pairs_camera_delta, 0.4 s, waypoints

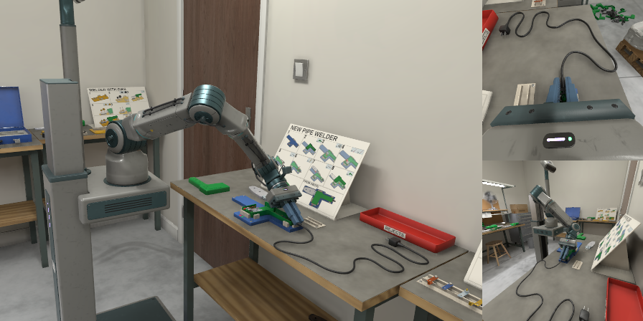R 184 195 1347, 43 77 -47, -82 11 -57, 11. Base. Camera 575, 4 -96 -26

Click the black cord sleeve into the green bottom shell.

position x=+0 y=+0 z=+0 rotation rx=+0.3 ry=-0.1 rz=+0.3 grip=+11 | base forward=+0 left=+0 turn_left=+0.0
